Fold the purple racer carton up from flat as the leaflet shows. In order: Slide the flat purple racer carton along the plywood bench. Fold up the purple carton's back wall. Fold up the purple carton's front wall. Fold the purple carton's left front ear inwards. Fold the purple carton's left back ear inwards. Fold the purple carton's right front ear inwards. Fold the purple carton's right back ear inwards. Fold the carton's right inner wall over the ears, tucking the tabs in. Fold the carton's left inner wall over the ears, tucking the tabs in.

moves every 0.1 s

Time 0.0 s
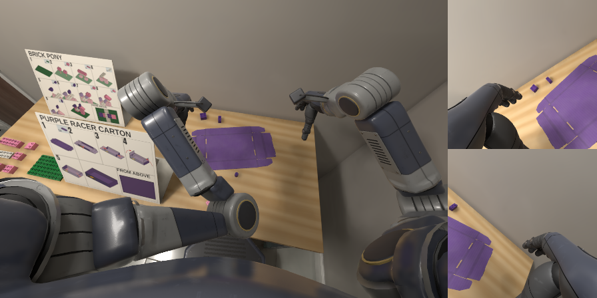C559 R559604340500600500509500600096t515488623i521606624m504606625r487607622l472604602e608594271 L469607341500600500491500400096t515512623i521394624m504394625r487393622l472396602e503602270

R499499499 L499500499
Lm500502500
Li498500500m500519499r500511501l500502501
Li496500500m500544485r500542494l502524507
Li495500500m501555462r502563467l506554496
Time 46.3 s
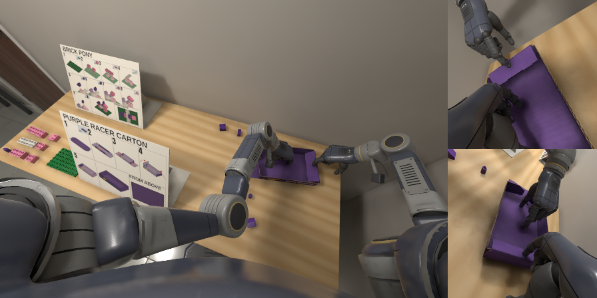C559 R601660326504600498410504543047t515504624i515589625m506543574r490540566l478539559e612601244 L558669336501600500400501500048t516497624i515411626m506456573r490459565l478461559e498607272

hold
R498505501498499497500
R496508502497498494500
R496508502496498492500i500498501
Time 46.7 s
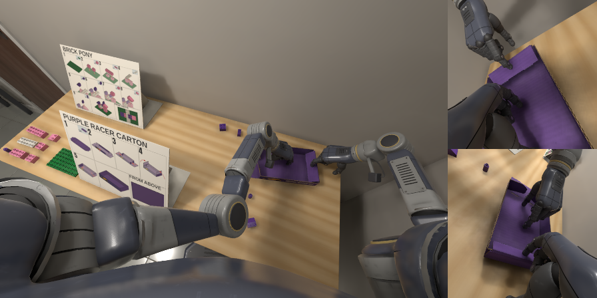C559 R600661326508600497410509542047t515504624i516590625m506543574r490540566l478539559e612601246 L558669336501600500400501500048t516497624i515411626m506456573r490459565l478461559e498607272

R497507502496498492500
R499505502497499494500
hold
Ri499497500
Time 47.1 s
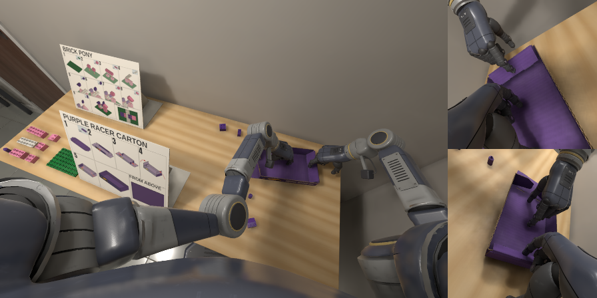C559 R599663326516599493410517540048t515504624i516590625m506543574r490540566l478539559e612600248 L558669336501600500400501500048t516497624i515411626m506456573r490459565l478461559e499607272

hold
R502502500
R507502500499500497500
R511502500498499494500e505491504
R510502500
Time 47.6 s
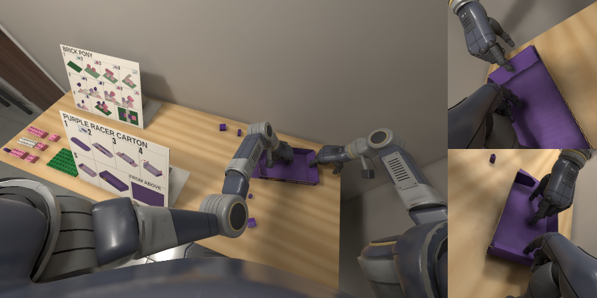C559 R601663326519598492410520538050t515504624i515594624m506543574r490540566l478539559e613598248 L558669336501600500400501500048t516497624i515411626m506456573r490459565l478461559e499607272

R507504500i499492501
R506508500499501499500i499489501
R505513501i499488501
R504517501499501498500i499487501
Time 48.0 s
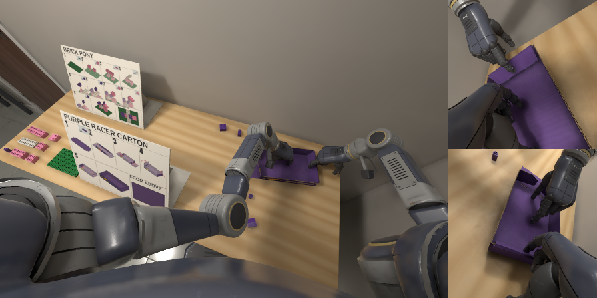C559 R602665326519598492410521538050t515504624i515595624m506543574r490540566l478539559e613599249 L559669336501600500400501500048t516497624i515410626m506456573r490459565l478461559e499607272

R505519500i499486501
R506517499
Ri499488501
hold
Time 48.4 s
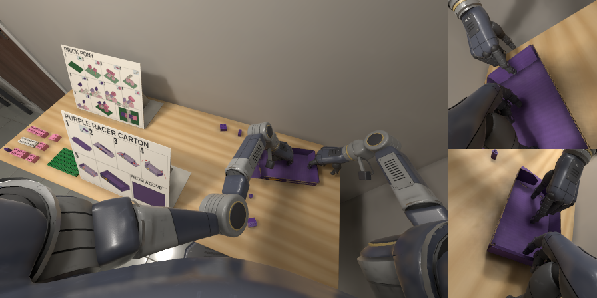C559 R601666327518598494410519538048t515504624i515591625m507542571r490540566l478539559e613600250 L559670336501600501400501500047t515495624i515409626m506456573r490459565l478461559e499607273

Rm500501504
hold
Ri500489501m499501504
R508515499m499502504
R508506499m499502505
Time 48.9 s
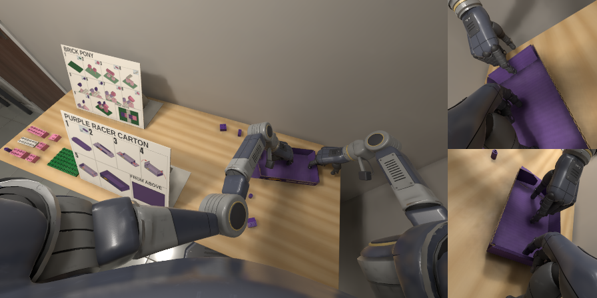C559 R601666327518598494409519538047t515504624i515590625m506542572r490540566l478539559e613600249 L559669336501600501400501500047t515495624i515409626m506456573r490459565l478461559e499607273

R507497498
R508495499m500502504
R508497499m500501500
R507502499i500485501m500500498
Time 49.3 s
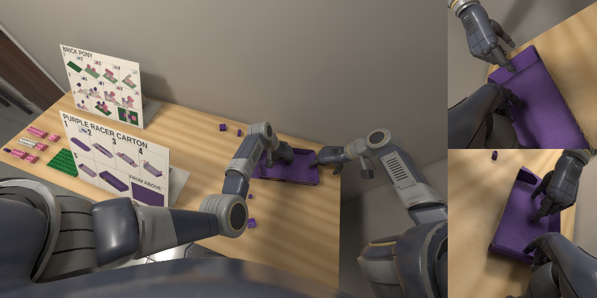C559 R601664326520598492410521538050t515504624i515594625m506544577r490540566l478539559e613599248 L558669336501600500400501500048t516497624i516411626m506456573r490459565l478461559e499607272

R506509500i500484500
R506517500i500483500
R506523499i500484500
R507524498i500486500
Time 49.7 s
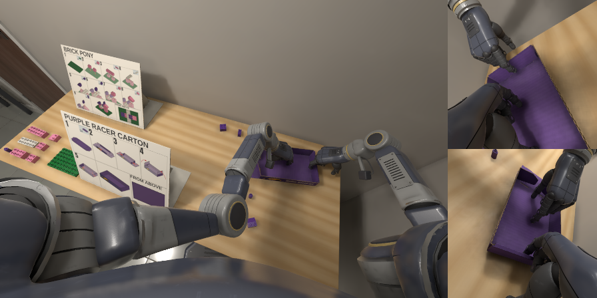C559 R602666327519598493410520538046t515504624i515587625m506543573r490540566l478539559e613600250 L559670336501600501400501500048t515496624i515410626m506456573r490459565l478461559e499607273

Ri500493500m501500502e500501503
Ri501496500
Ri501498500m501501504
Ri501499500
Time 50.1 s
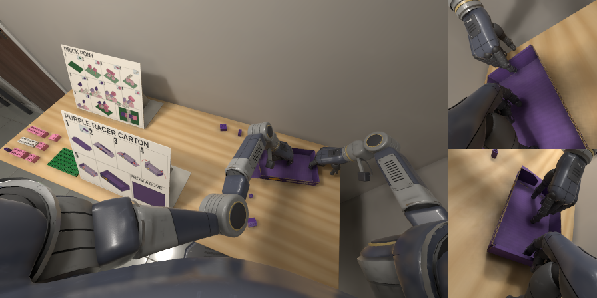C559 R601666328518598495409519538044t515504624i515582625m507543572r490540566l478539559e613600249 L559669337501600501400501500047t515495624i515409626m506456573r490459565l478461559e500607273

Ri500501500m500501505
Ri500502500
Ri500503500
R509518499i500503500m499501505 L497512500t500504500
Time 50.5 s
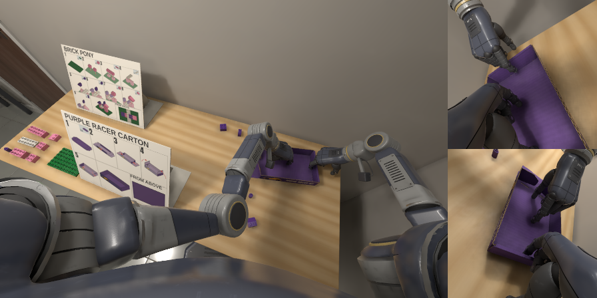C559 R601666327518598496409518538045t515504624i515584625m507543573r490540566l478539559e613600249 L559669337501600501400501500047t515495624i514409626m506456573r490459565l478461559e500607273

R504504499i500504500 L497497500t500505500i500498500
R500489500495501497500i500504500 L497478500t501507500i501497500m500500501r500500501
R496474500499500503500 L495458501t500505500i501497500l501500501e508495491
R493464499503499508500t500497501i500505500m500500498 L486452500t500500499i500503500e508493493
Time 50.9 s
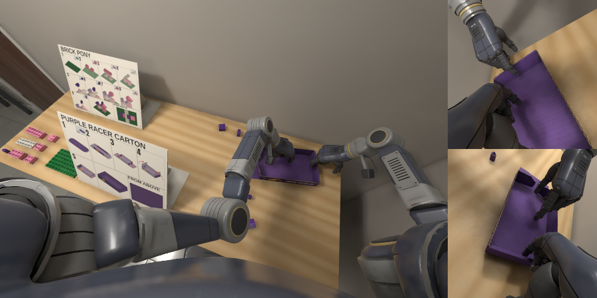C559 R599661325517598493409518538048t515504624i515589625m506544578r490540566l478539559e612598246 L555660335500600500400500500055t515501624i515405626m506456574r490459566l479461559e499606267

R482474500503498508500i500504500m500500497 L474468502502496499500t501491494i500511490e500501491
R470489506501497505500 L467488506504491499500t500487487
R463499510500497504500 L464500510504490500500t501488486i501509486
R461503511501497504500e494506512 L464503511504490500500t500493498i501505499m500500499r500500499l500500499
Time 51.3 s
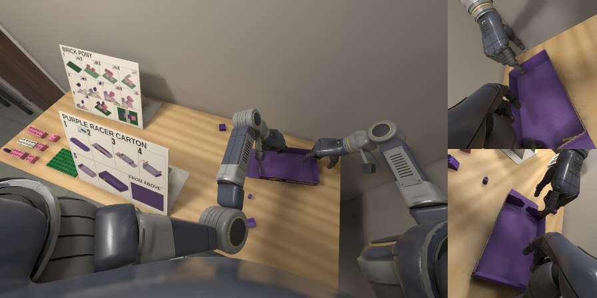C559 R591654328509600497407509535053t515501625i515593625m506544575r490540566l478539559e612599249 L545652338501600504400501492037t516489615i515417617m506456574r490459566l479461560e497610264

R462511508502497504500e492508510 L465504510505490499500t500499498i500501496m500501500r500501500l500501500
R467520505502497504500 L465505508505489499500t500496497i500502499
R478526502502497503500 L466509508505489500500t500490493i501509496m500500498r500500498l500500498
R489527500501497503500 L468514508505490500500t500500496i500500496m500499500r500499500l500499500e486512490
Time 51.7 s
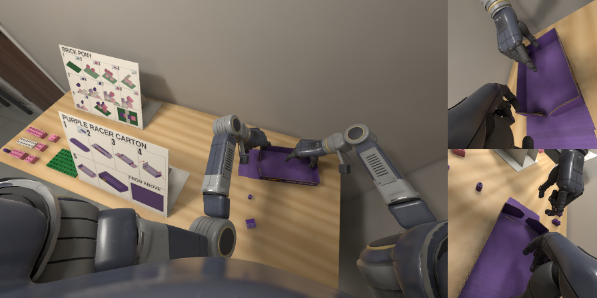C559 R575662332502600499405502530053t515501625i515593625m506544575r490540566l478539559e608604252 L528654343500599513404504474026t516482609i516423612m506457574r490460565l479461559e490616259

R496523500501498502500 L473521508505490499500t500500501i500502499m500499500r500499500l500499500e486511489
R499517500 L480526506505490499500t500506500i499495498m500500502r500500501l500500501
R500515499 L489525503505490500500
R499515498500500500500 L495520501505490500500
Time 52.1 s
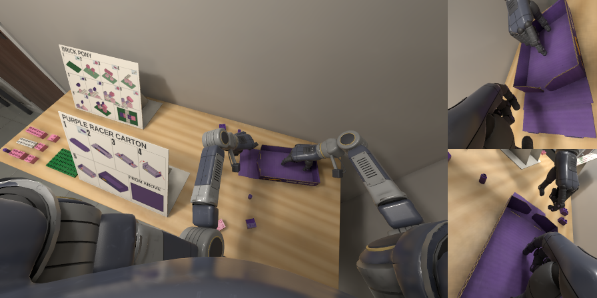C559 R574669332500600500404500528053t515500625i515593625m506544575r490540566l478539559e605607253 L520664346499598520409507460030t516484608i516422609m506456574r490460566l478461559e484621253

R500515498 L499512500503494499500
hold
hold
Rt500502500
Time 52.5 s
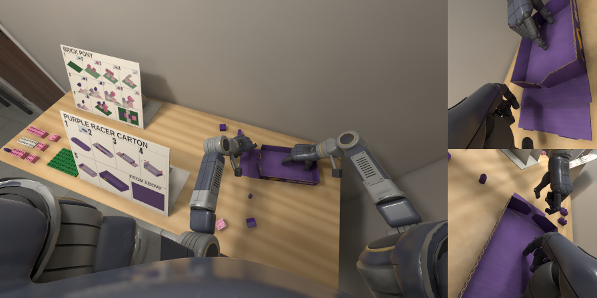C559 R574669333500600500404500528054t515499624i515592625m506544575r490540566l478539559e606607255 L520667347499597522411509455031t516485608i516421608m506456575r490460566l478461559e482622252

Rt500503500i500502500
hold
R500515498 L500505500
Ri500502501 L501513500500499501500
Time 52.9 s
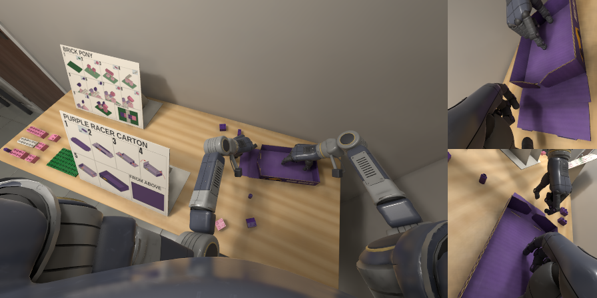C559 R575669333500600500404500528054t515499624i515592625m506544575r490540566l478539559e605607255 L520669347498597522411509455031t516485608i516421608m506456575r490460566l478461559e482622252

Rt500504501 L502517501
L503514501
L504509500
Ri500503500 L507504500e504498499
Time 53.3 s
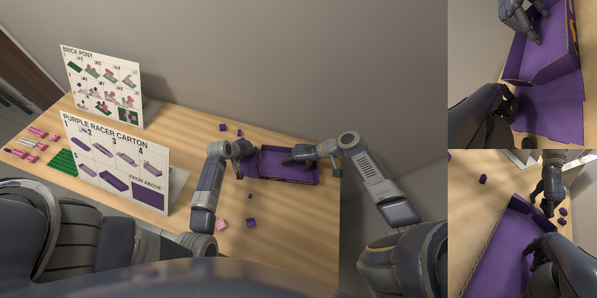C559 R575669333499600501404499528053t515500624i515592626m506544575r490540566l478539559e606607255 L521673347497597523411508454031t515485607i516421608m506456575r490460566l478461559e481623252

Rt500507501i500498500m500499498l501500499 L507501500e506497499
Rt501513501i501491501m501500497r500500497l501500497 L504497500t501500500
Rt501520500i501485500m501500497 L499497501
Ri501484500m500500497r500500497l501500497 L494499502
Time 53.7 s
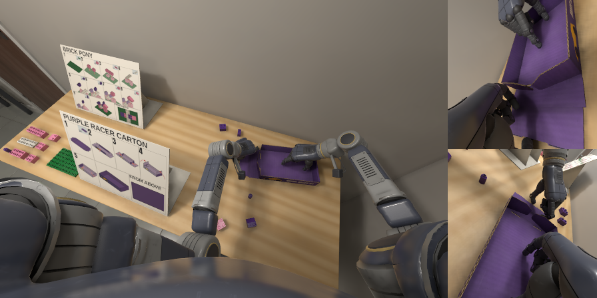C559 R575669333499600501404499528053t515500624i515592626m507544572r490540563l479539557e605607254 L522672347498597522411508455032t516485608i516421608m506456575r490460566l478461559e482622252

Rt501519500i501485500m500500497r500500497l501500498 L493502503
Rt501516501i501487501m500500497l500500498 L497505502
Rt501510501i501491501m500500497r500500497l500500498 L503505500
R502516498t500505500i500494500m500500497l500500498 L507503500
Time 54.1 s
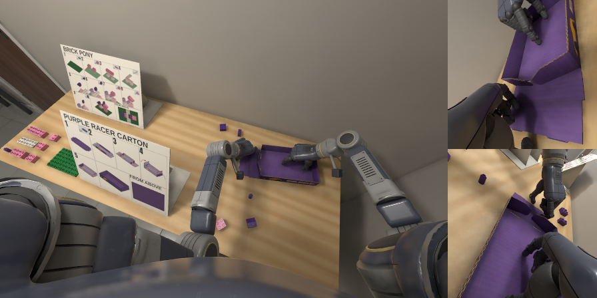C559 R574669333500600501404500528047t515505625i515590626m506544568r491540560l479539554e606607255 L522673347498597523411508454031t515485607i516421608m506456575r490460566l478461559e482622252

Rt500502500i500497500m500500497r500501498l500501498 L509501500
Rt500501500i500498500l500501499 L507498500
Rt500500501i500499500m500500501r499501500l500501501 L505495500
Rt500499500m500500502r499500502l500500502 L504491500
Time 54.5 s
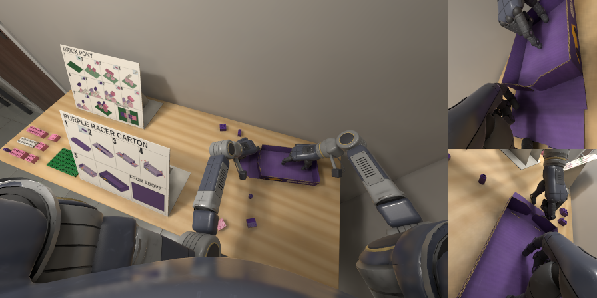C559 R574669333500600500404500528047t515505624i515590625m506544566r490541559l479540553e606607255 L524672347497597522411508455032t515486608i516421608m506456575r490460566l478461559e483622252

Rt500498500i501500500m500500503r500500503l500500503 L506489500
Ri500501500m500500503r500500503 L509487500t501499500
Rt500498500m500500503r500500503l501499502 L513487499e510494498
Rm500500503l501499502 L519488498e512493498
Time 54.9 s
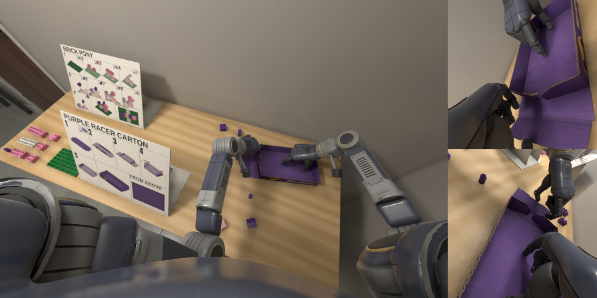C559 R575669333500600500404500528047t515504624i515590625m506544570r490541562l479540556e606607255 L526667346497597523411508454033t514487608i516421608m506456575r490460566l478461559e486620252

Rt500497500i500502500 L523491497t502497499e511493498
Rm500500502r500500501l500500501 L525497497t503497499e510494499
Rl500500501 L517496499t503503509i499492513e507496499
Rr500500501 L499486502t503510517i499492517e503498499
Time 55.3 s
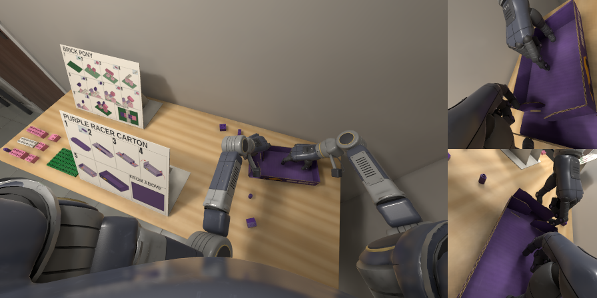C559 R574669333500600500404500528047t515505624i515591625m506544572r490541564l479539558e606607255 L533662345498597522411508455037t516488613i514415617m506456575r490460566l478461559e489618251

L482481497497499498500t501508515i500494514e499500498
L471484488490498496500i501497505
Rm500500501 L464490485485497495500t501499501i500499500
L460496488483497495500t499501500i500499499
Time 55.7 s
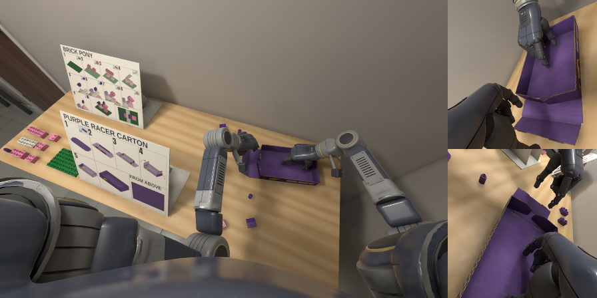C559 R574669333500600500404500528047t515505624i515591625m506544573r490541564l479539558e606607255 L522657341502599510413507451045t517494625i515411626m506456575r490460566l478461559e488619251

L460505495482497495500t498503499
L463516502482496494500e503497526
Rl500500501 L472525505482496494500e504495529
Rr500500501 L485530505483497495500e502495530
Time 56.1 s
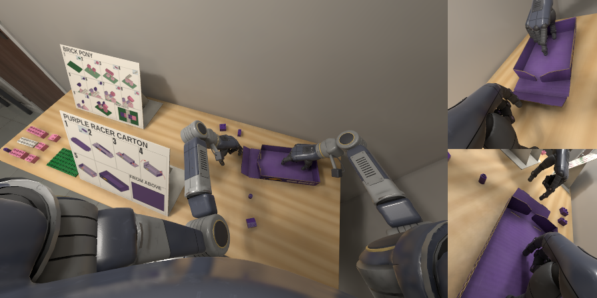C559 R574669333500600500404500528047t515505624i515591625m506544573r490541564l479539558e606607255 L507662339511598484416501446048t515496624i515410625m506456575r490460566l478461559e488618261

L494524504487498496500
L499511502
hold
L501501500
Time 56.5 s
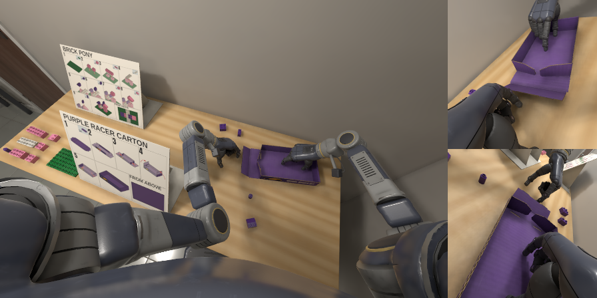C559 R574669333500600500404500528047t515505624i515591625m506544573r490541565l478539559e606607254 L506668339515595473417498444048t515496624i515410625m506456575r490460566l478461559e488617267

hold
L504502501
L509505500499499500500
L518505499
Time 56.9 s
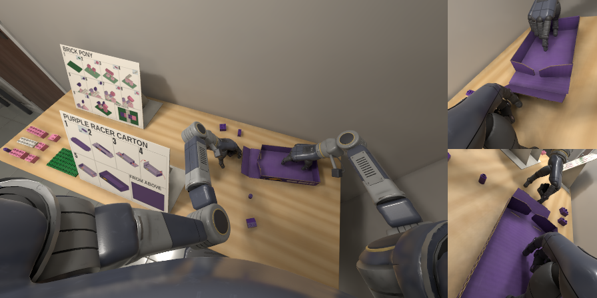C559 R574669333500600500404500528047t515505624i515591625m506544573r490541565l478539559e606607254 L508669339516595473418497444048t515496624i515411625m506456575r490460566l478461559e489617267

L526503497
L527502497500500501500
L520502498i500497500
L512499499
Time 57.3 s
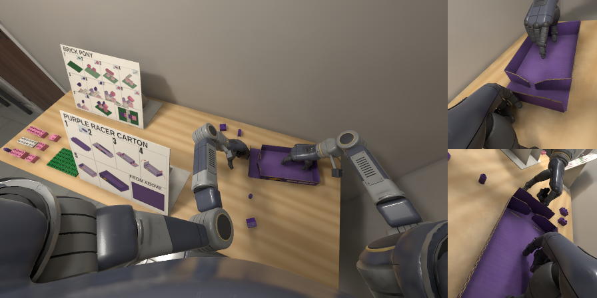C559 R574669333500600500404500528047t515505624i515591625m506544573r490541565l478539559e606607255 L517669338516595473418497443047t515496624i515412625m506456575r490460566l478461559e491616264

L507494499i501497500
L508487500502503501500i501497500e506495499
L513482500505509503500e508494500
L519481500507513504500i502495499
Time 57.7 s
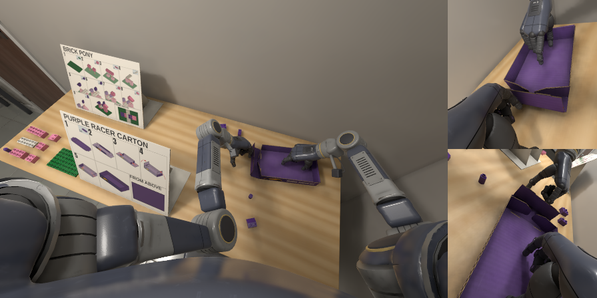C559 R575669333500600500404500528048t515504624i515590625m506544573r490541565l478539559e606607254 L520664338510597477414497449046t515496624i513415625m506456575r490460566l478461559e493614264

L524483499509514504500i503493499
L522486499509514503500i503490499
L516491499507512503500i502490500
L510491501506510502500
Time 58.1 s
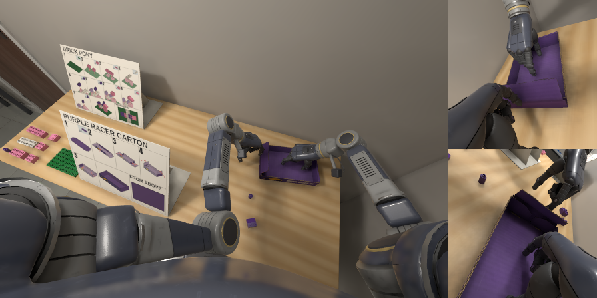C559 R574669333500600500404500528047t515505624i515591625m506544573r490541565l478539559e606607255 L527657338503599488406499465049t515497624i516407625m506456575r490460566l478461559e494613263

L508490502506509502500
L509495502506509502500
L511504501507511501500i500500499
L511511501506510502500i500501500
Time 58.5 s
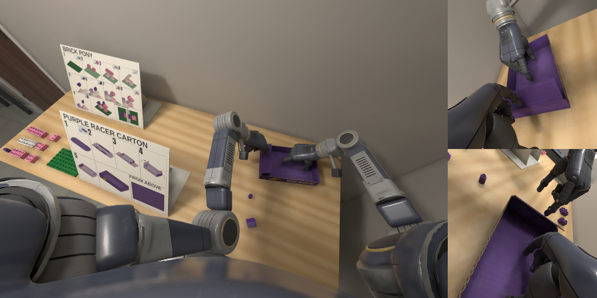C559 R574669333500600500404500528047t515505624i515591625m506544573r490541565l478539559e606607255 L530656339500600497402500478049t515497624i516407625m506456575r490460566l478461559e494613264

L510513500503505503500
L509512500500502505500
L507513500499502506500i499500500
L504512498499502508500e505496502
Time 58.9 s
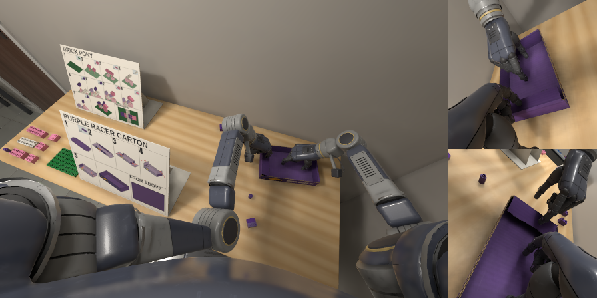C559 R574669333500600500404500528047t515505624i515591625m506544573r490541565l478539559e606607255 L534661339493600499402493484049t515496624i515407625m506456575r490460566l478461559e494613265

L500510492498502511500i500502500
L500506490498502509500i500503500
Li501505501
L499502499
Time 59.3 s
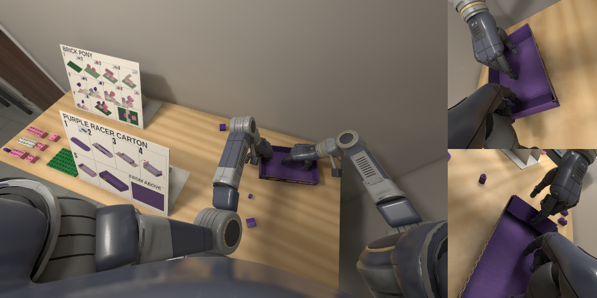C559 R574669333500600500404500528047t515505624i515591625m506544573r490541565l478539559e606607255 L534663336483599498402483487050t515496624i515407624m506456575r490460566l478461559e495612264

Li501505501
Li500506501
Li500507501
hold
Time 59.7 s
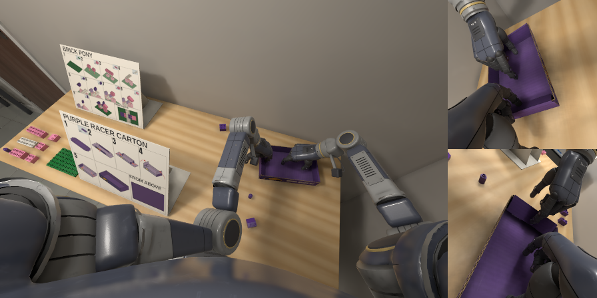C559 R574669333500600500404500528047t515505624i515591625m506544573r490541565l478539559e606607255 L533663336483599498402483487049t515496624i515408625m506456575r490460566l478461559e495612264

hold
Li501507500
hold
hold
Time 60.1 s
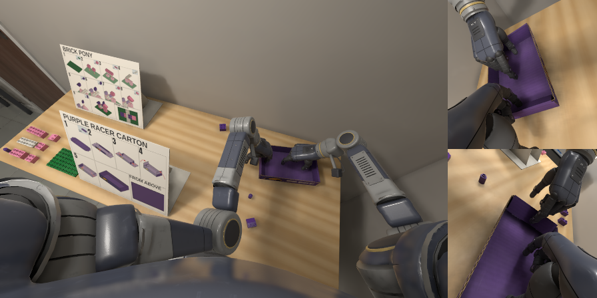C559 R574669333500600500404500528047t515505624i515591625m506544573r490541565l478539559e606607255 L533663336483599498402483487048t515496624i515410625m506456575r490460566l478461559e495612264

hold
L494501502500500504500
L490501503499501506500
L492501503499501504500
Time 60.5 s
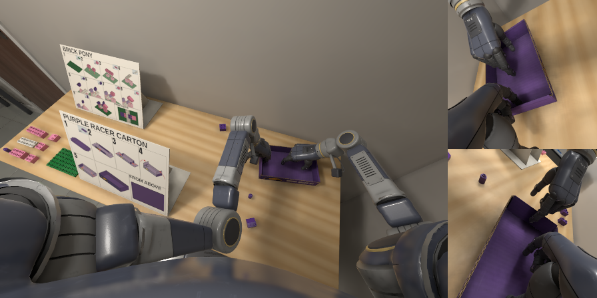C559 R574669333500600500404500528047t515505624i515591625m506544573r490541565l478539559e605607255 L532663336479598498403479488049t515496624i516407624m506456575r490460566l478461559e495612265

L495502503i500508501
L496506502i500510501
L496512502i499512501
L496520502
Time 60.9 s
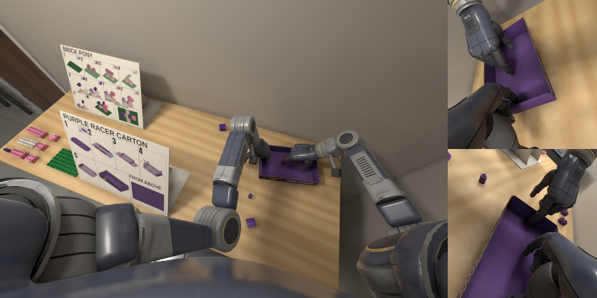C559 R574669333500600500404500528047t515505624i515591625m506544573r490541565l478539559e605607255 L531664336479598498403479488049t515496624i516408625m506457574r490460566l478461559e494612266

L496525501i499511501
L494525501m500499501
L492522501i500504500
Li500502500
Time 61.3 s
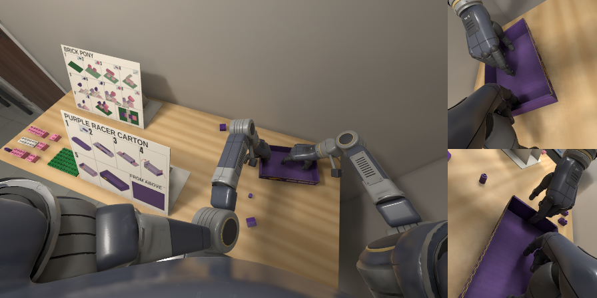C559 R574669334501600501404500529047t514505624i514591625m506544573r490541565l478539559e606607256 L533666338482598501402483488044t515496624i515416625m506458572r490460566l478461559e494613266

Li500501500
Li500499500m500498503
Li500498500
L492519501i499497500m500498504
L496505500i499497500
R502513499 L501489500496499505500i500497499m500498505e508492502
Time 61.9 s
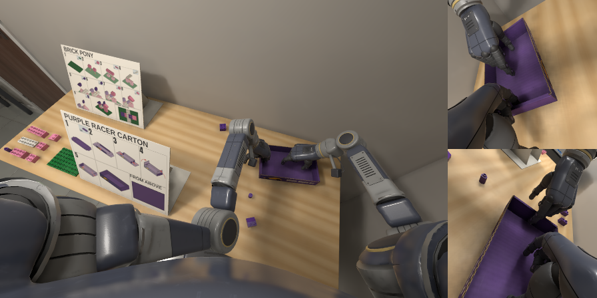C559 R574669334500600501404500528047t514505624i514591625m506544573r490541565l478539559e606607256 L532666337481598500403481488047t515496624i514412625m506456574r490460566l478461559e494613266

R502497499t501495501i501502501 L505475500498500498500m500498503e509492500
R503478498t501494500i501504500 L505464500500501492500t500504501i501495500m500500499e507494498
R505458498t500495500i500503500m500500501r500499501e513484497 L500464501501500493500t500511501i500490501m500501498e506493501
R510449496t500495500i500504500e516480497 L495465501500498496500t500513499i500488500e507491504
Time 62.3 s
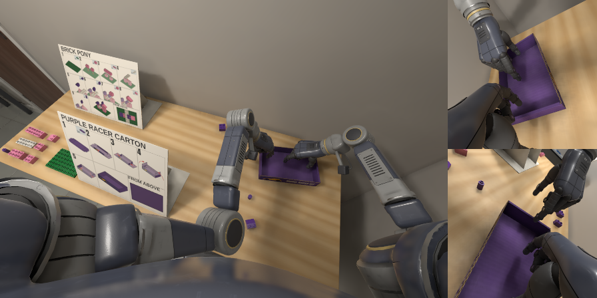C559 R575660331500600500404500528055t515499624i515595625m506544574r490541566l478539559e608603252 L533653336488599499401488488056t515502625i515405626m506456575r490460566l478461559e496611263

R515450495500503499500t500489499i500509499e516480495 L491468501500498498500t500510498i500490498m500501499e507492505
R520454494499506498500i500510499 L488470502500498498500
R529460492498507497500t500494499 L485472502500498498500t500503499
R535468490498507497500 L482474500500497499500
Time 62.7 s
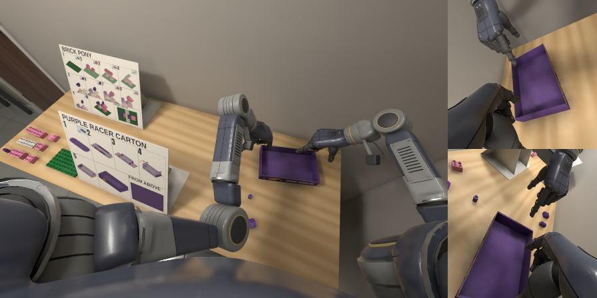C559 R585640329503600499406504535071t515488623i515606624m506544574r490540566l478539559e615595249 L528639337491600499402491485069t515512623i515398625m506457574r490460566l478461559e498608265

R531477491499507497500 L483480498500497499500
R522485493499507497500e507489491 L487487498500498498500
R511493496 L492494499
R503498498
